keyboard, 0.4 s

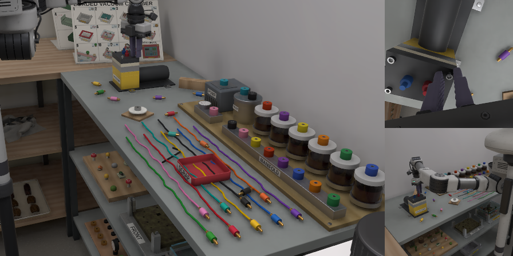R -191 539 1853, 0 100 0, 84 0 -54, 16. Base. Camera 680, 2 41 91, 100 -5 0

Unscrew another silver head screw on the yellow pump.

> e47
